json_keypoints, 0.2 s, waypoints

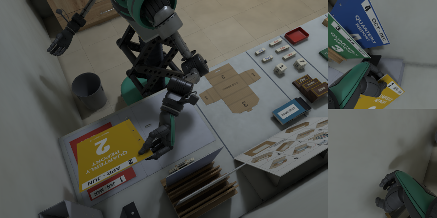R 478 -159 914, 71 65 25, 56 -33 -76, 30, tips 15 24 124, 21 70 125, 4 70 125, -12 70 121, -27 72 109. L 373 702 1191, 100 6 7, -1 -72 69, 0, tips 16 -43 122, 21 -55 125, 4 -53 124, -13 -52 122, -28 -53 109. Base. Camera 406 918 1824, -22 -42 -88, -84 54 -5
{"right": {"points": [391.8, -237.1, 884.7, 463.3, -150.3, 933.5, 491.8, -166.8, 895.3], "thumb": [15.2, 24.2, 123.9], "index": [20.9, 69.8, 125.2], "middle": [4.0, 69.5, 125.4], "ring": [-12.5, 70.2, 121.4], "little": [-27.1, 72.3, 109.0]}, "left": {"points": [253.9, 695.1, 1183.0, 373.4, 694.4, 1197.9, 373.5, 708.9, 1184.1], "thumb": [16.2, -43.3, 122.1], "index": [20.7, -54.9, 124.6], "middle": [4.4, -53.5, 124.2], "ring": [-12.5, -51.6, 121.5], "little": [-27.7, -52.8, 109.2]}, "base": [0.0, 0.0, 0.000]}

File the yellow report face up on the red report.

{"right": {"points": [391.8, -237.2, 884.9, 463.2, -150.3, 933.9, 492.1, -167.3, 895.2], "thumb": [15.0, 23.5, 123.8], "index": [20.9, 70.6, 125.9], "ring": [-12.4, 69.2, 121.4], "little": [-27.1, 72.4, 109.0]}, "left": {"points": [282.5, 651.1, 1117.8, 402.0, 650.3, 1132.2, 402.4, 661.2, 1115.5], "thumb": [20.0, -82.8, 95.8], "index": [18.9, -26.9, 108.6], "middle": [5.3, -39.1, 115.7], "ring": [-12.0, -46.4, 118.9], "little": [-27.7, -52.7, 109.2]}, "base": [0.1, 0.3, 0.000]}
